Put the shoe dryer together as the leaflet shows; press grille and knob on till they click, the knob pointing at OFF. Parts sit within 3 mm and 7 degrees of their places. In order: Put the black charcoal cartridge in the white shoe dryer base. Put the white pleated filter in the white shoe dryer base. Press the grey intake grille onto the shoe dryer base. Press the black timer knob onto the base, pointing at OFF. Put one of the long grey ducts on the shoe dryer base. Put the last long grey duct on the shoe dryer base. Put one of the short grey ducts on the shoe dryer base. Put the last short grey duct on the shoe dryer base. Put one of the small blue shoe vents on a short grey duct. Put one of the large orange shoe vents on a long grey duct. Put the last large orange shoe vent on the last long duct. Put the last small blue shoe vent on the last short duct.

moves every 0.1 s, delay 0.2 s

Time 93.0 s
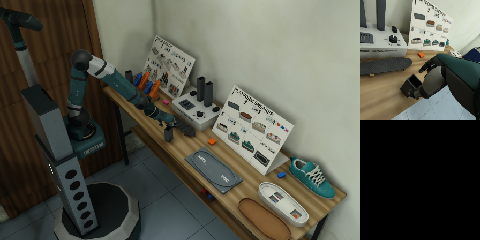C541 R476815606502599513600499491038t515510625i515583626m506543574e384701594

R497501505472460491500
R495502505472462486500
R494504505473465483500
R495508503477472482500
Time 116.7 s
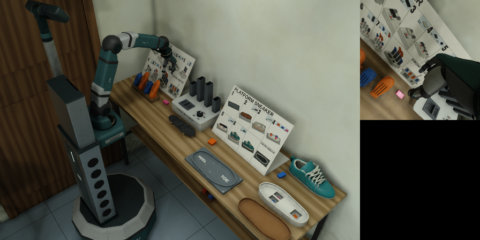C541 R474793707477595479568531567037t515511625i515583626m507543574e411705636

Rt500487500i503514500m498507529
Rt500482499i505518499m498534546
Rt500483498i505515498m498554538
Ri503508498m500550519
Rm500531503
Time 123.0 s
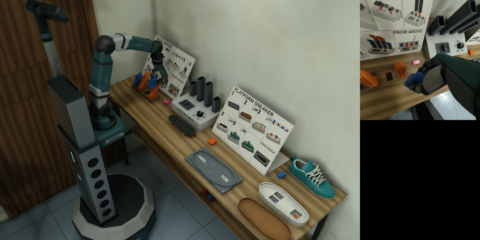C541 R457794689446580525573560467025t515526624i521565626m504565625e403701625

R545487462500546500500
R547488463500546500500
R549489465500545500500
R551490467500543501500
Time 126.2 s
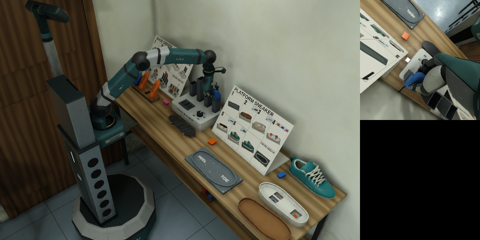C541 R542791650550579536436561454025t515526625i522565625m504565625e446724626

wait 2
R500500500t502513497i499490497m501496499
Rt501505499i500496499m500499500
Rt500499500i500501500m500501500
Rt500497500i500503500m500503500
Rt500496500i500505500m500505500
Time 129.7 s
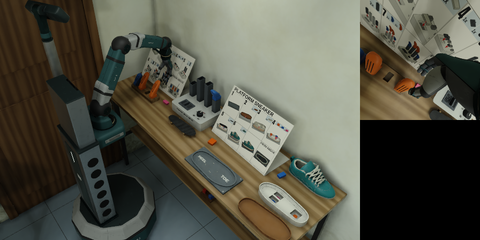C541 R462805713453580463563560550051t515514625i521580626m504579625e419714650

R500500500500500500500
hold
R499501499
R497506497
R493512494
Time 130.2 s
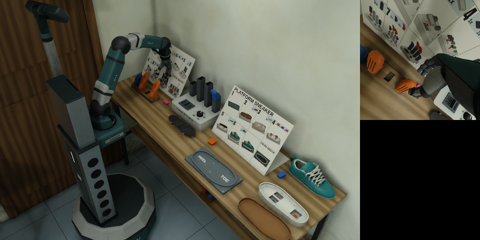C541 R461806713453580462562560550051t515514625i521580626m504579625e419714650

R489519491
R486522489
R487521490
R490517492500499500500
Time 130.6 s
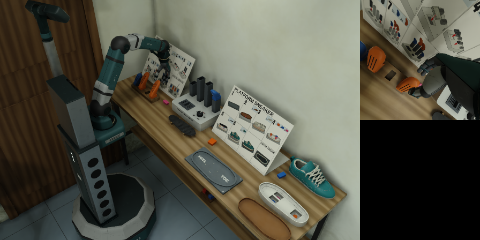C541 R458811710453580462562560550051t515514625i521580626m504579625e417713649

R493513494
R495509496
R497505498
R499501499
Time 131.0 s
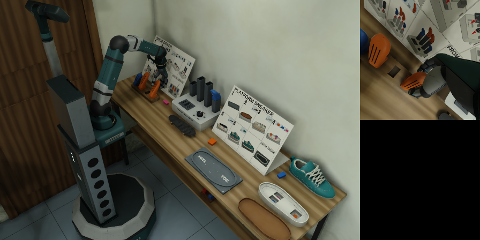C541 R454818707453580462562560550051t515514625i521580626m504579625e417713649

hold
hold
Rt500508500i500495500m500495500
hold
Rt500507500i500494500m500495500
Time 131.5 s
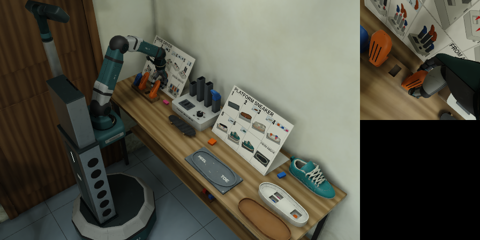C541 R454819706453580462562560550050t515514625i521579626m504579625e417713649

Rt500505500i500494500m500495500
Rt500505500i500494500m500495500
Rt500505500i500494500m500495500
Rt500505499i500494499m500495500
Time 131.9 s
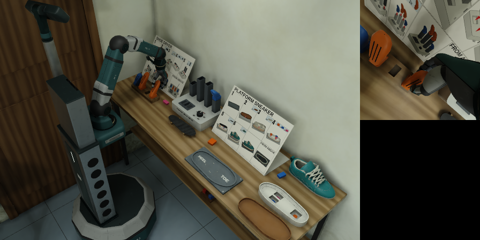C541 R454819706453580462562560550034t515523625i521571626m504572625e417713649

Rt500505499i500494499m500495500
Rt500501500i500499500m500495500
Rm499500500
Rt500507498i500496499m500499499
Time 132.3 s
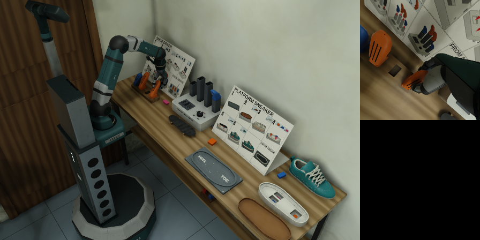C541 R454819706453580462562560550025t515527625i521566625m504566625e417713649

Rt501514497i500492498m500498499
R500498500t501516495i500489497m501496498
R500487500m500495498
R501474499500502500500t501515496i499488497m500494498
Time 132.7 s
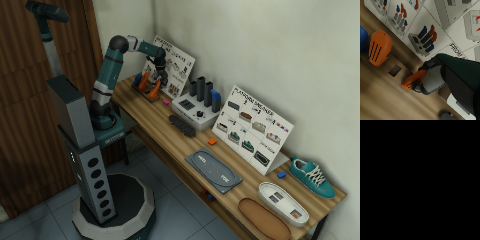C541 R454819706453580462562560550023t515528624i521566625m504566625e416713649

R509467494500513500500
R518466488500526500500
R526468483500537500500
R529469479500543500500
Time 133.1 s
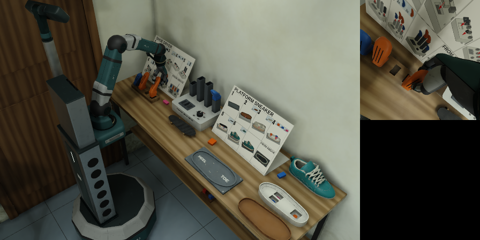C541 R456808705449580468568560542022t515528624i521565626m504566625e415710644

R531469477500546500500
R532469477500546500500
R532469476500545500500
R532469476500545501500
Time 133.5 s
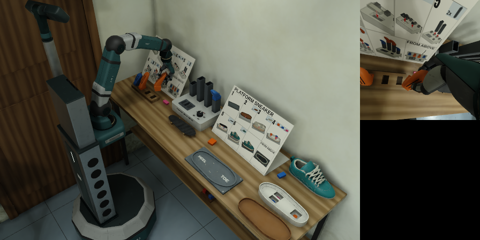C541 R468795698440580504580560496022t515528624i521565626m504566625e414706635

R532469476500546501500
R532469476500546500500
R533469475500546500500
R534468475500545500500
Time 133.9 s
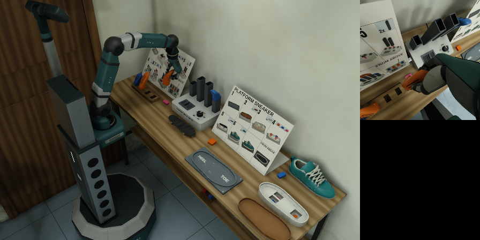C541 R482782689455580540560560448022t515528624i521565626m504566625e414705630

R535468476500545500500
R536469476500545500500
R537470475500546500500
R539471475500546500500
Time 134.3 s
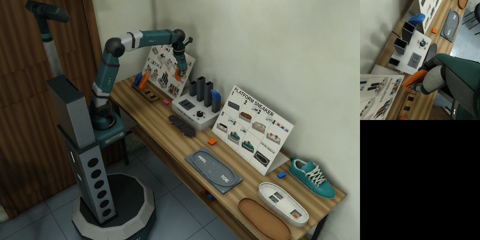C541 R497769680488580559516560422022t515528624i521565626m504566625e418706628

R540474475500546500500
R541479476500545500500
R540490477500541500500
R536501480500535500500
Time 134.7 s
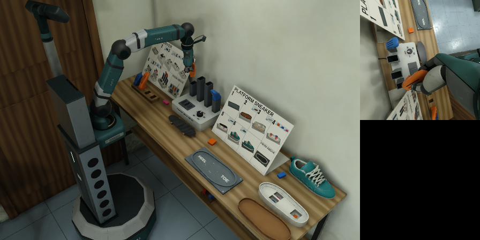C541 R515757669527580554465560428022t515528624i521565626m504566625e428711628

R525513486500523500500
R513518493500512500500
R504513498
hold
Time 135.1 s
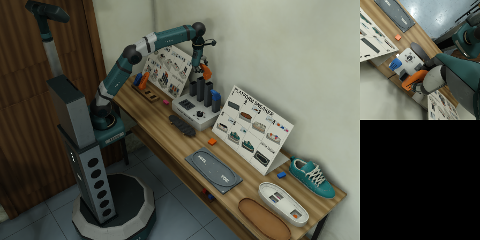C541 R528759661546580538438560449022t515528624i521565626m504565625e437717629

hold
hold
R501503499500501500500
R502505498
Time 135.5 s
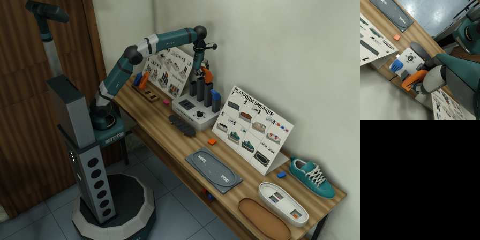C541 R529761661547580537437560451022t515528624i521565626m504565625e437717629

R502507499500501500500
R501507500
R500507500
R499508500
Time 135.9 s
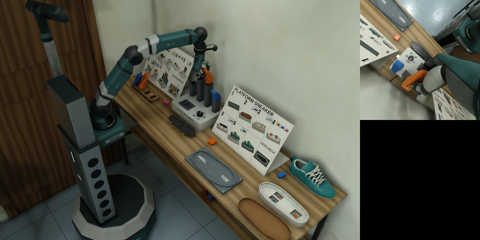C541 R529764661548580536436560452022t515528624i521565626m504565625e437717629

R499508500
R500509500
R500509500
R500509499
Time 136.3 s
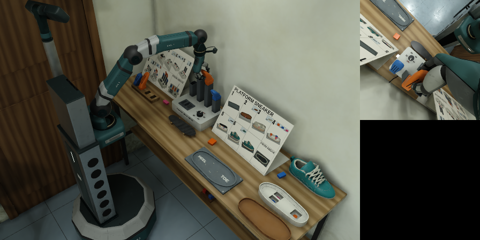C541 R529767661548580536436560451022t515528624i521565626m504565625e437716629

R500505500
hold
hold
Rm501496499
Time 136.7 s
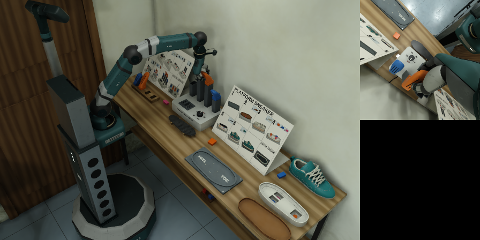C541 R529769661548580537437560452022t515527624i521565625m504565625e436716629

Rt501512497i500492498m500497500
R500501500t500504499i500497499m500499500
R501500500t500499500i500501500m500501500
Rt500497500i500503500m500503500
Rt500496500i500505500m500505500
Rt500489500i500513500m500512500
R499499499t500492500i500510500m500509500
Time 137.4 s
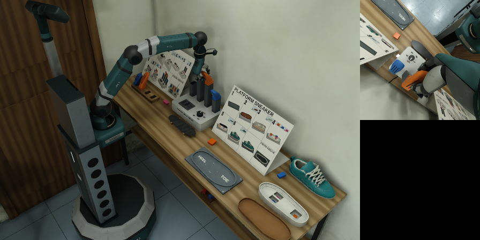C541 R529769661548580536436560451028t515525625i521567626m504567625e437716629

R494492496
R489484492500501500500i500501500
R486478490t501500500
R486478491
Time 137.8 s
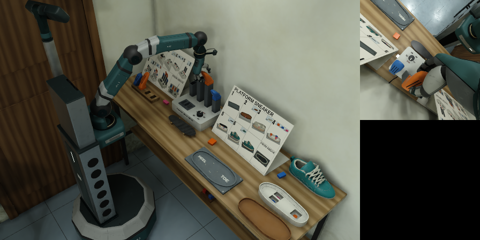C541 R528768660548580536436560452046t514516625i521578626m504577625e434714628

R486484498500493501500
R484491508500483501500
R481502520500471500500
R478510530500462500500
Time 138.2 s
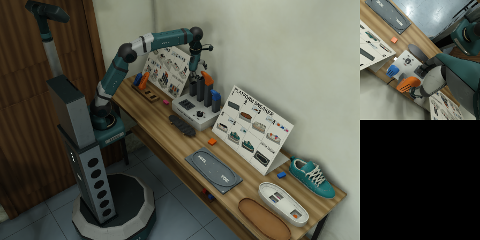C541 R522760658545580539439560448046t515516625i521578626m504577625e429711626

R474515536500456500500
R471518539500453500500
R468520541500452500500
R467521542500452500500
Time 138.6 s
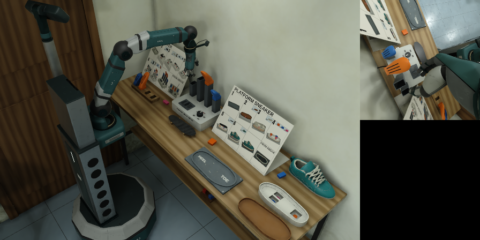C541 R511764671518580557476560424046t515516625i521578626m504577625e423708628

R466522543500452500500
R465522543500452500500
R463522544500452500500
R461523545500452500500
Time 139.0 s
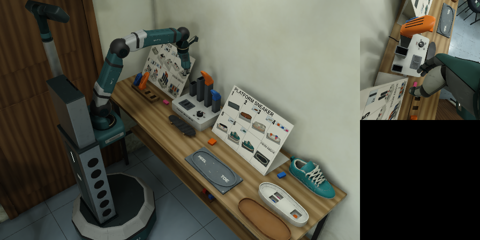C541 R496773689477580556530560426046t515516625i521578626m504577625e420708633

R460524546500452500500
R459524546500452500500
R457524546501452500500
R456525547501452500500
